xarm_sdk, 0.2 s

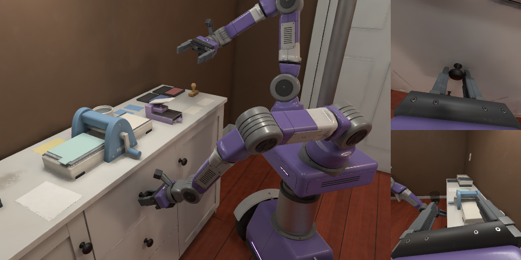R 402 -283 1088, 79 60 -16, 62 -75 24, 94. L 635 2 655, 66 -57 -50, -65 -76 0, 35. Camera 660 825 1352, -22 -86 -47, -97 25 0
right.set_servo_cartesian([402.4, -282.6, 1087.7, 123.7, -73.4, 94.6])
right.set_gripper_position(850)
left.set_servo_cartesian([634.8, 1.7, 655.3, 179.5, -60.1, -40.1])
left.set_gripper_position(315)

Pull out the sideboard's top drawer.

right.set_servo_cartesian([437.3, -292.5, 1076.4, 129.7, -69.7, 83.9])
left.set_servo_cartesian([616.9, 20.6, 655.3, 179.6, -60.0, -39.7])
left.set_gripper_position(2)
